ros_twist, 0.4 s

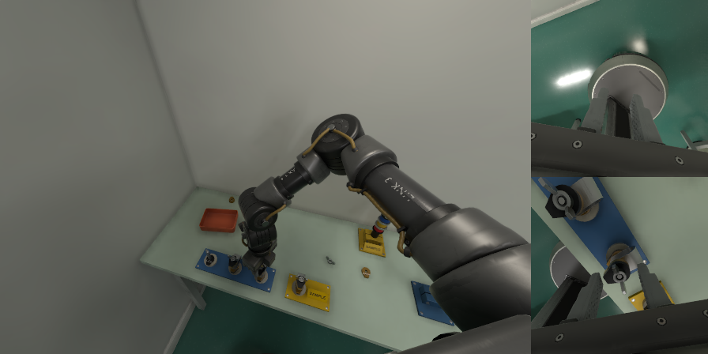R 419 -62 93, 0 0 -100, 65 -76 0, 47. L 190 260 19, 0 0 -100, 50 -87 0, 30. Base. Camera 132 -17 749, 73 -15 -67, -21 -98 0

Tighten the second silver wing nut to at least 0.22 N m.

right_twist: {linear: {x: 0.000, y: 0.000, z: -0.001}, angular: {x: 0.00, y: 0.00, z: 1.13}}
right_gripper: {position: 0.007}
left_twist: {linear: {x: 0.000, y: 0.000, z: 0.000}, angular: {x: 0.00, y: 0.00, z: 0.00}}
left_gripper: {position: 0.030}
cmd_vel: {linear: {x: 0.000, y: 0.000}, angular: {z: 0.000}}
